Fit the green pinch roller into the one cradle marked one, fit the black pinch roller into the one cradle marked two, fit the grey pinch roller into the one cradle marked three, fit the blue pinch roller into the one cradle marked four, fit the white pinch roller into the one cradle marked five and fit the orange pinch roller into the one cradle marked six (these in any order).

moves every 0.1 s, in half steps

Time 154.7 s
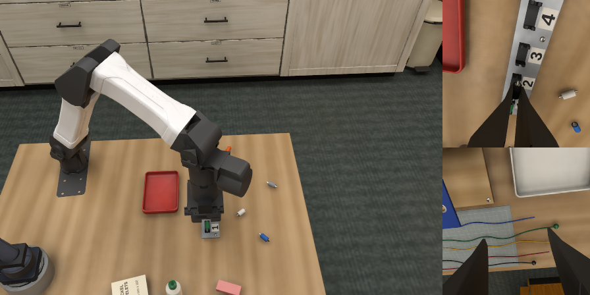C548 R507679278500600500487500599075 L492700379502600496600498504010

L504492507525500503500
L503492503521500501500
L499498496511498500500
L499502493
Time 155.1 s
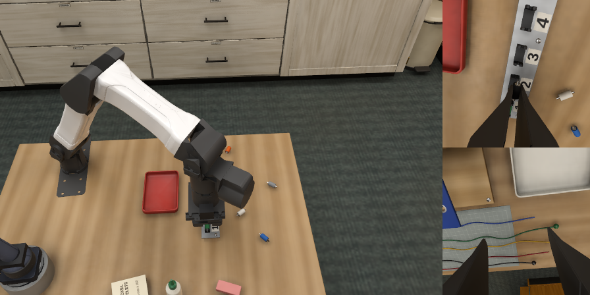C548 R507679278500600500487500599075 L492699379501600508600499504010

L497504494
L499504496
hold
hold
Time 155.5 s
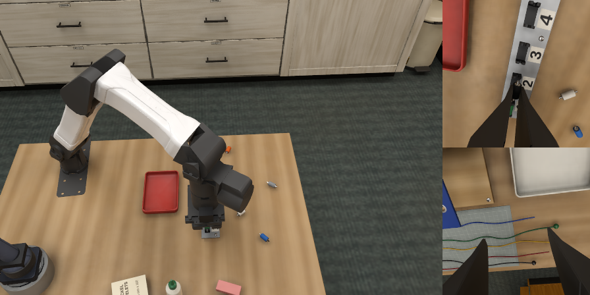C548 R507679278500600500487500599075 L492700378501600508600499504010

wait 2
L499504499
L499510499
L500514500
L500512500
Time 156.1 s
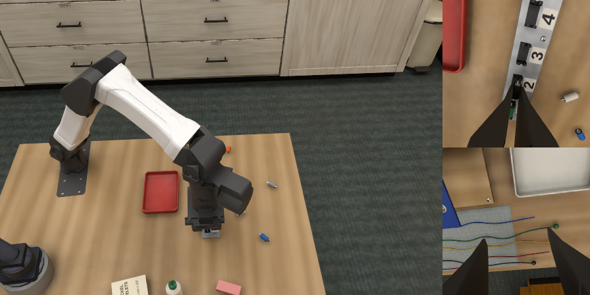C548 R507679278500600500487500599075 L492701378501600508600499504010

L501512499
L500512500
L500514500
L500516500
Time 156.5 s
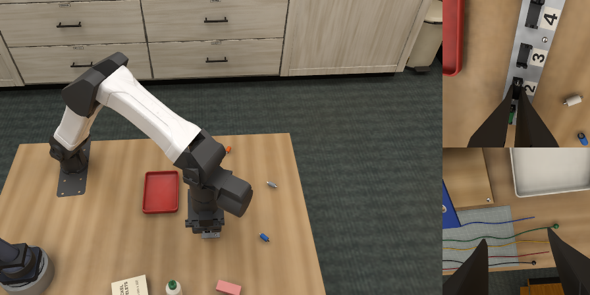C548 R507679278500600500487500599075 L492704378501600508600499504010

L500514500
hold
hold
L500500500
hold
hold
hold
L500500500500500500500
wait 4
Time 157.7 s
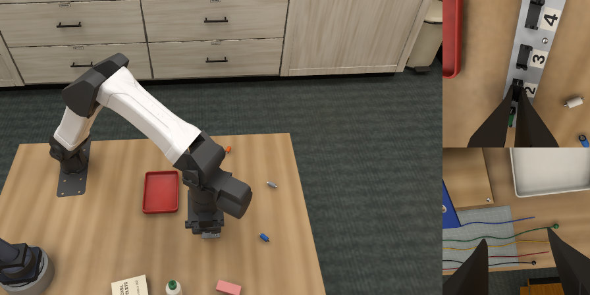C548 R507679278500600500487500599075 L492704378501600509600498504010

L500500500500500500514
hold
hold
hold
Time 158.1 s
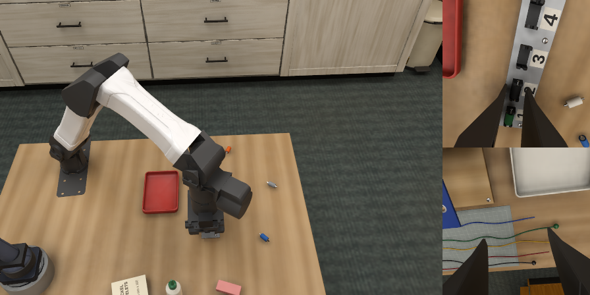C548 R507679278500600500487500599075 L492704378501600509600498504024

L499492499499500501500
L497478497
L510472501497492497500
L531474514497478492500
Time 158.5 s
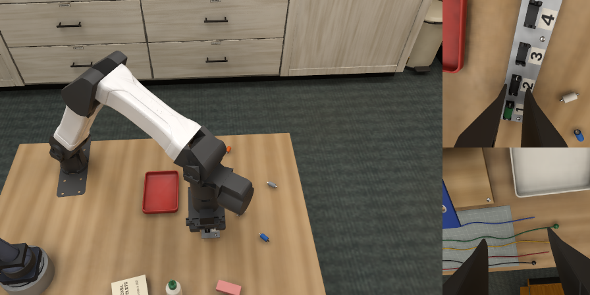C548 R507679278500600500487500599075 L493700379502600508600498508024

L560478525494458486500
L585484539490440482500
L602490547486430478500
L607496551484426476500
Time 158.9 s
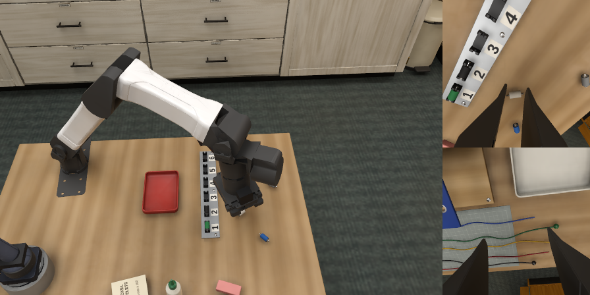C548 R507679278500600500487500599075 L510698386513599503588487545024

L601502551483428478500
L594504550481432482500
L577506542481442485500
L561510532484454487500
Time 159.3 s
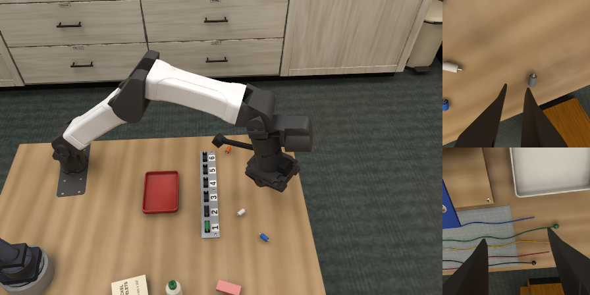C548 R507679278500600500487500599075 L526698394524597500560485578024

L543512522490470493500
L531514514
L520512508
L510510507
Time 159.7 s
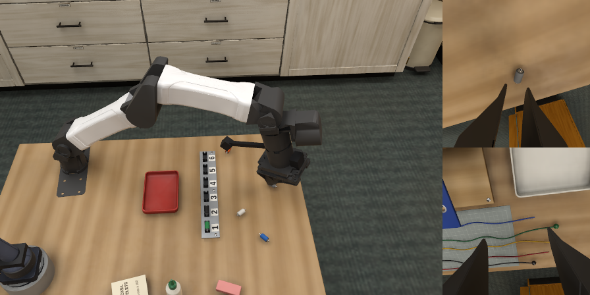C548 R507679278500600500487500599075 L532700397526596499552486584024

L504506504
L501506504
hold
hold
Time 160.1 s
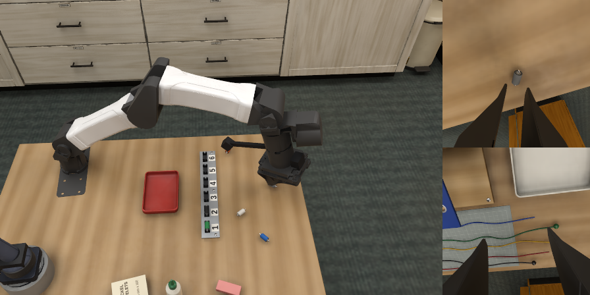C548 R507679278500600500487500599075 L532701398526597499552486584024

hold
hold
L500510500500500500497
L500524503
L499530504
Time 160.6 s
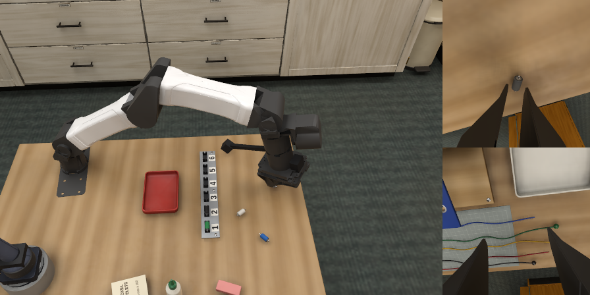C548 R507679278500600500487500599075 L532704398526597500552486584021

L500522503
L500512500499500499495
L500504500
L500502500500500500484
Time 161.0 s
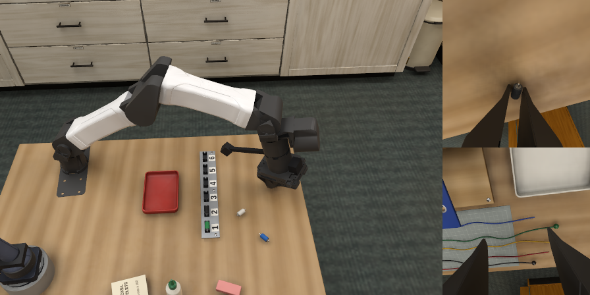C548 R507679278500600500487500599075 L532706398526596500552486584010

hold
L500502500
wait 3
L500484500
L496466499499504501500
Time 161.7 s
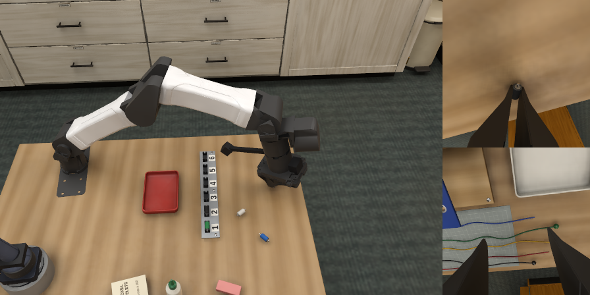C548 R507679278500600500487500599075 L532706398526597500552486584010

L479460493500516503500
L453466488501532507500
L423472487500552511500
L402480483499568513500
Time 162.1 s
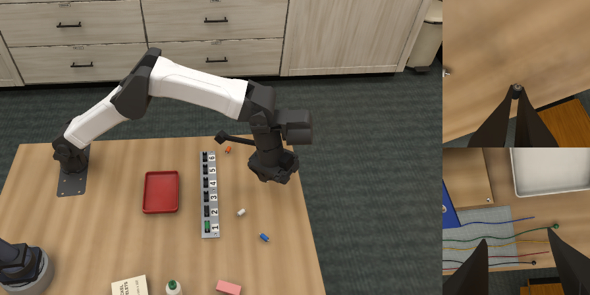C548 R507679278500600500487500599075 L524699397522597495568489573010

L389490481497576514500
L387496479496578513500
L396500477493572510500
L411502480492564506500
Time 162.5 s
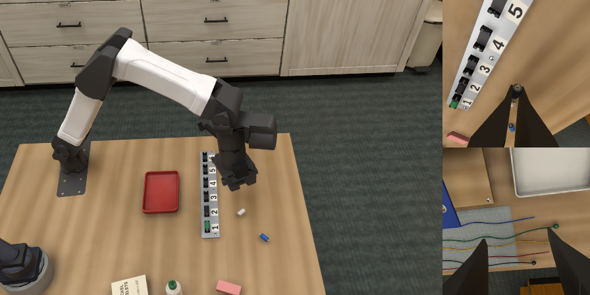C548 R507679278500600500487500599075 L504698393509598485595497532010

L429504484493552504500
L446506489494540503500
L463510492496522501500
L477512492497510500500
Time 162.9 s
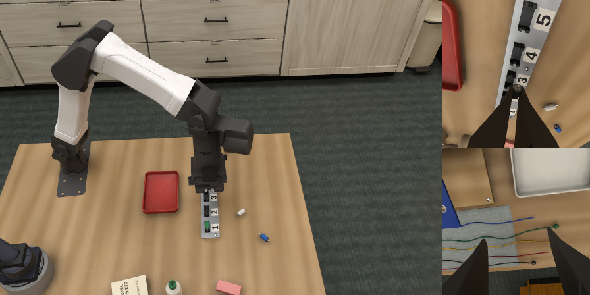C548 R507679278500600500487500599075 L492699390501598480600500505010

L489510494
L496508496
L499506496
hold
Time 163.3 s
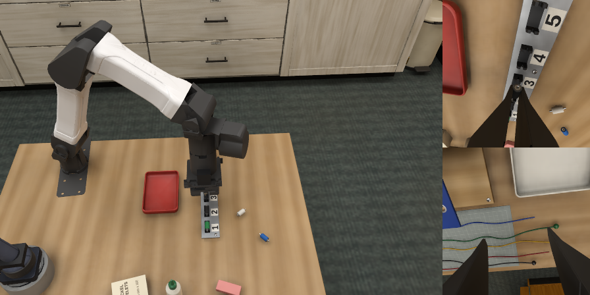C548 R507679278500600500487500599075 L491701389501598479600499504010

hold
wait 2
L528490500494500500500
L558484501487500499500
L585488499482500499500
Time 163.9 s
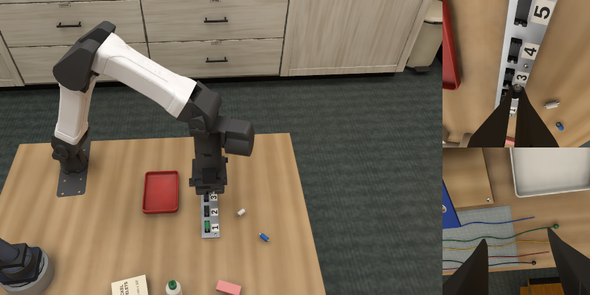C548 R507679278500600500487500599075 L496699389502597476600499504010

L593500502477500500500
L582518502480500500500
L561530504484500502500
L538530507
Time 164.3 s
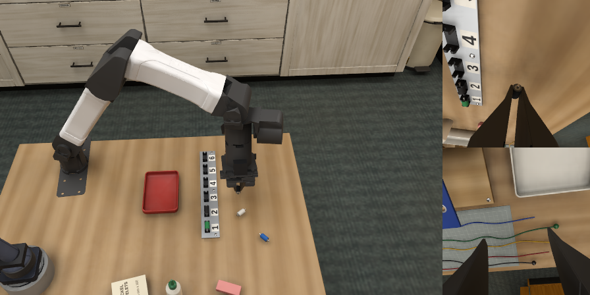C548 R507679278500600500487500599075 L511702390502593464600500505010

L523522505
L511514506499500499500
L504508504
hold
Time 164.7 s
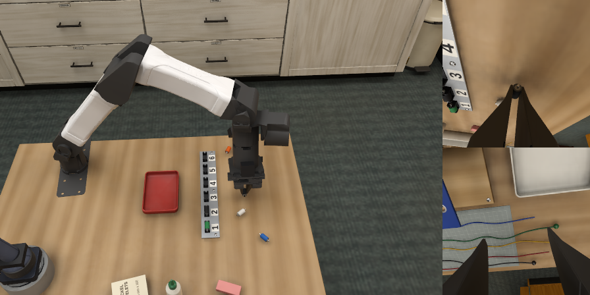C548 R507679278500600500487500599075 L514705391502593463600499505010

L500502503
hold
hold
hold
L501504499
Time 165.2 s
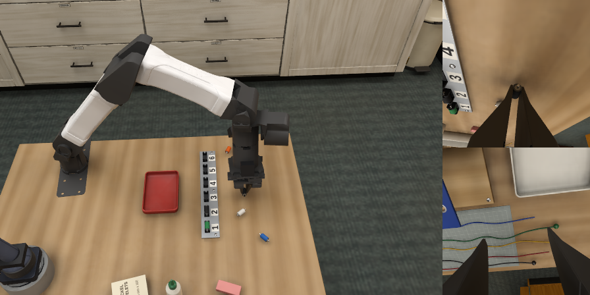C548 R507679278500600500487500599075 L514705391502593463600499505010

L501508499
L501510499
L500510500
L500508500
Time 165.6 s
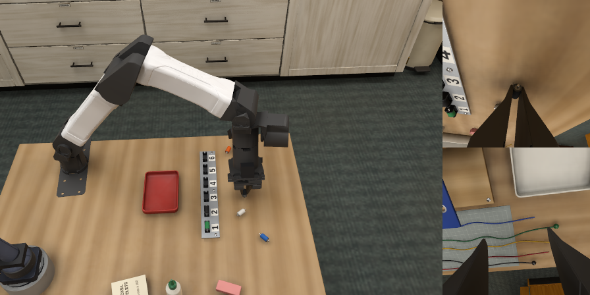C548 R507679278500600500487500599075 L514707391502593463600499505010

hold
hold
hold
L501502499499500501514
hold
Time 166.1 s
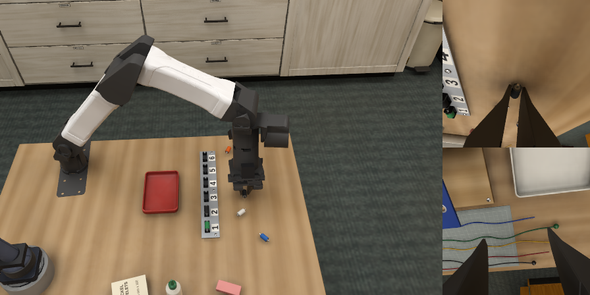C548 R507679278500600500487500599075 L515707391502593462600499505023

hold
hold
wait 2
L499482499
L500466500504500501500
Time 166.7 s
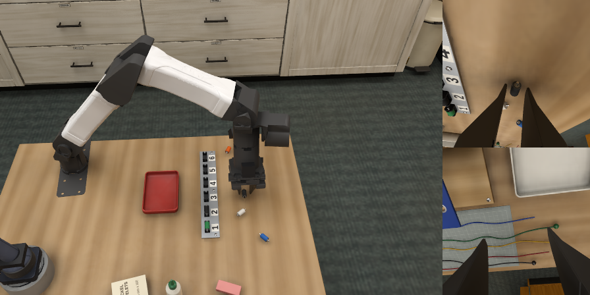C548 R507679278500600500487500599075 L515705391502593463600500505024

L500466503527500501500
L502474510550500501500
L500484508558502501500
L500488508554502502500
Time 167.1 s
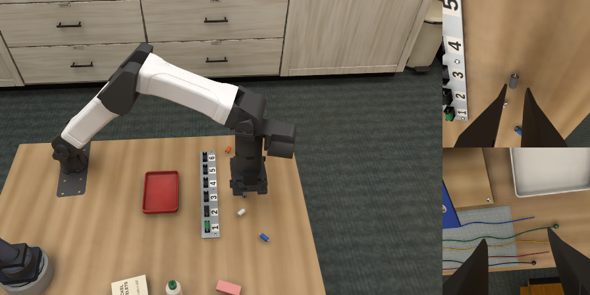C548 R507679278500600500487500599075 L515701393501600491600499504024

L499494501534500502500
L499500496516500501500
L497504494
L497504494
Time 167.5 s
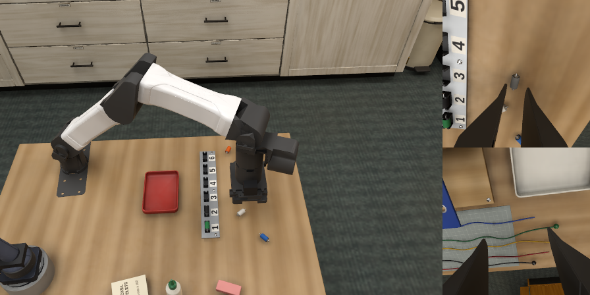C548 R507679278500600500487500599075 L515700392501600502600499503024

L499506499
hold
hold
L499502499
hold
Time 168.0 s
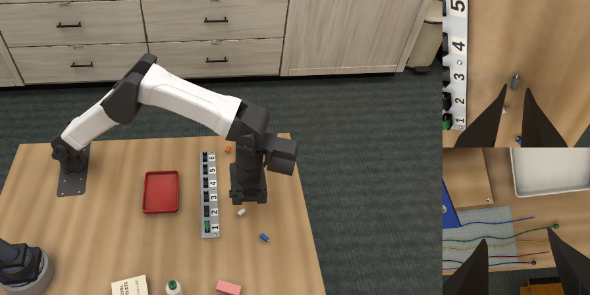C548 R507679278500600500487500599075 L514701392500600502600500503024

hold
hold
L503502500
L501516499
L501528496
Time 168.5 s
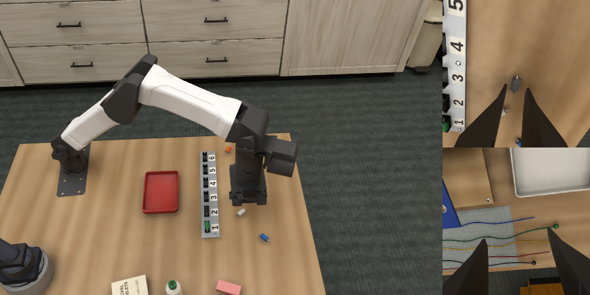C548 R507679278500600500487500599075 L514703391500600502600500503024

L500530497
L500520500500500500492
L500510500
L500506500
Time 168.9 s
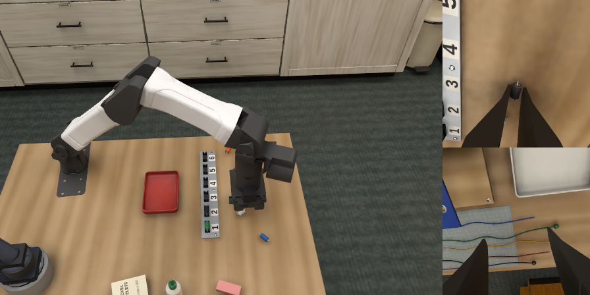C548 R507679278500600500487500599075 L514706391500600502600500504016

hold
L500502497500500500484
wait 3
L500502500
hold
hold
L500486500
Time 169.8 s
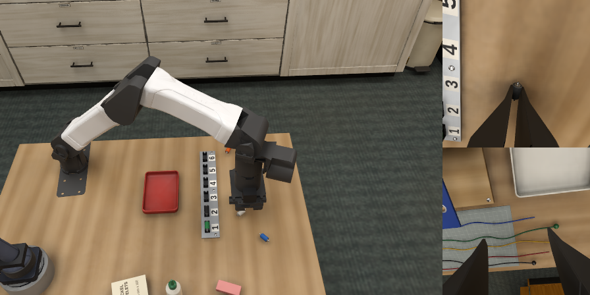C548 R507679278500600500487500599075 L514706391500600502600500504010

L497468500
L475458497
L448458496
L419472494
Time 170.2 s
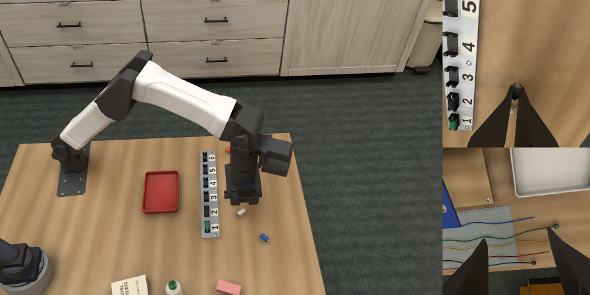C548 R507679278500600500487500599075 L510700391500600502600500504010

L407488495
L415498498
L435502498
L459506496
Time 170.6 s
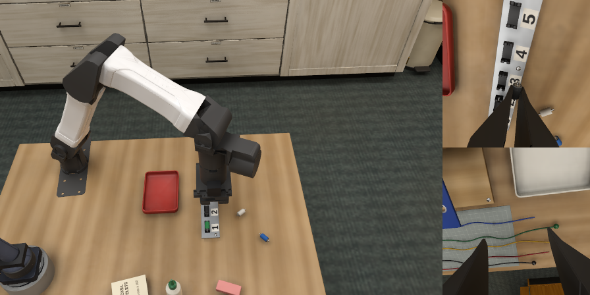C548 R507679278500600500487500599075 L495698390500600502600500504010

L476510496
L490510496
L496508496
L499504496
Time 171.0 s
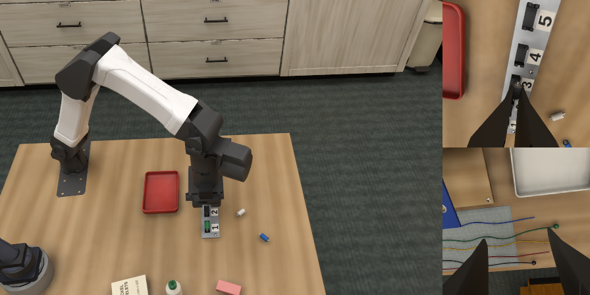C548 R507679278500600500487500599075 L492700389500600502600500504010

hold
hold
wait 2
L500504497
L499508496
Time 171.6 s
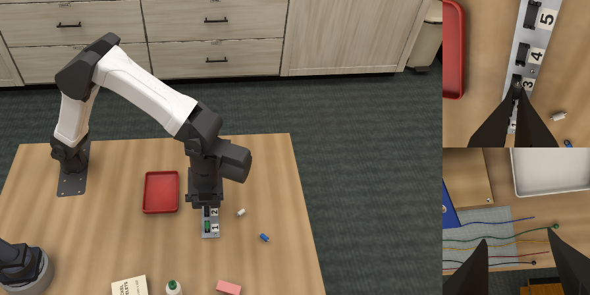C548 R507679278500600500487500599075 L492701389500600502600500504010

L499510496
L500512497
L500512500
L500514500
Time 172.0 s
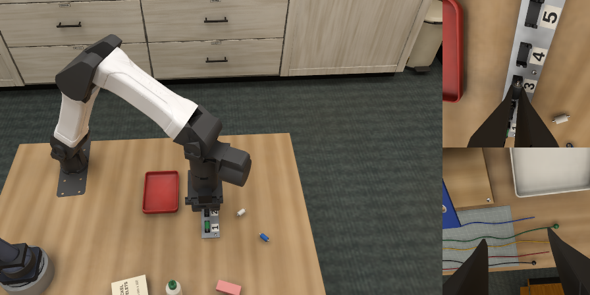C548 R507679278500600500487500599075 L491703388500600501600500504010

L499514499
L500516500
L500514500
L500508500
hold
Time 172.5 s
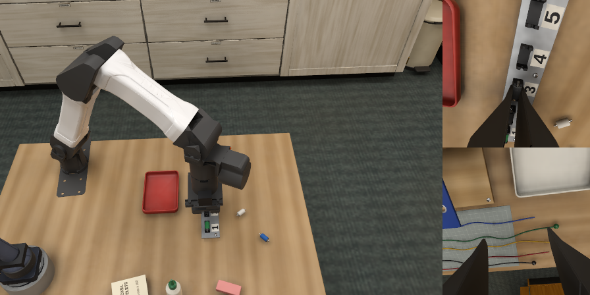C548 R507679278500600500487500599075 L491704389500600502600499504010

hold
L500500500
hold
hold
hold
L500500500
hold
hold
hold
L500500500
hold
hold
hold
L500500500500500500514
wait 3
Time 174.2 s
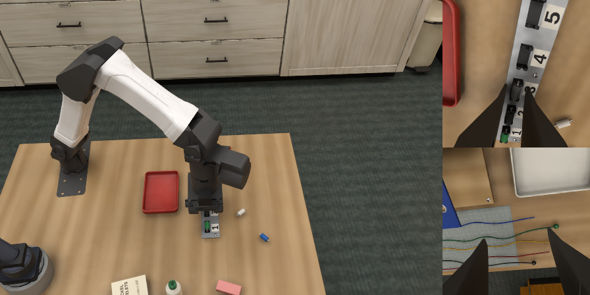C548 R507679278500600500487500599075 L491704389501600502600499504024

L500498500
L500486500
L501474499499498499500
L515470487497488494500
L534474471496476490500
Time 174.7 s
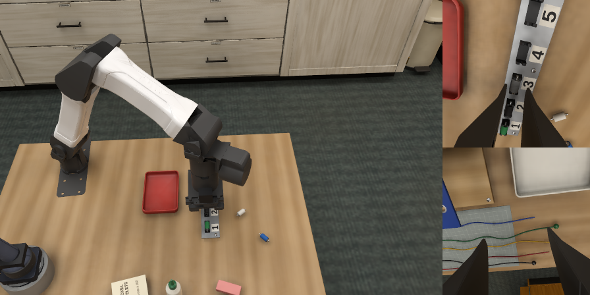C548 R507679278500600500487500599075 L492701388502600501600498506024

L557480453491462486500
L574488438487450482500
L587494431484442479500
L590498431481440479500
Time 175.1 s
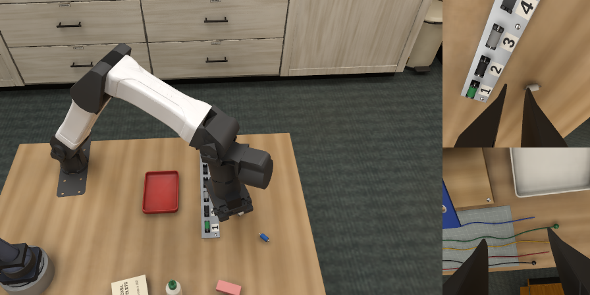C548 R507679278500600500487500599075 L505698377514599496593489536024

L587502434479446482500
L580504438480450483500
L564506448483460489500
L548508463486470492500
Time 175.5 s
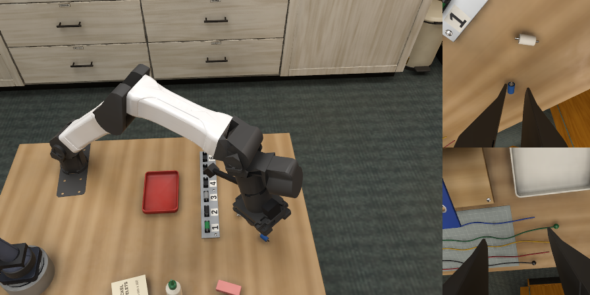C548 R507679278500600500487500599075 L521698366527596490575486565024

L529510473493482496500
L518512479
L511512486
L506510491
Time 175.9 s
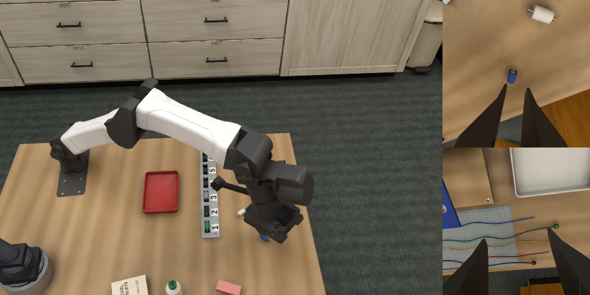C548 R507679278500600500487500599075 L525700362529595489569487571024

L501506496
L500504497
hold
hold
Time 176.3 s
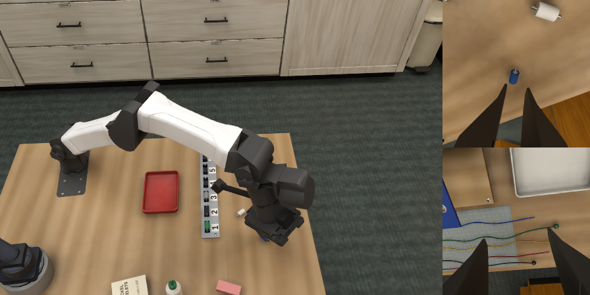C548 R507679278500600500487500599075 L525701361529595489569487571024

hold
L499508499500500500497
L497524497
L497530497
L499522499
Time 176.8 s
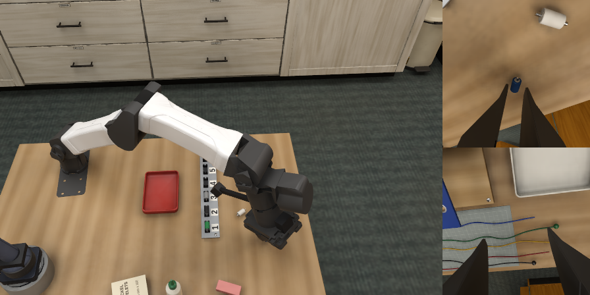C548 R507679278500600500487500599075 L525704360529595489569487571021

L501512499500500497495
L500506500
L500504500500500500484
hold
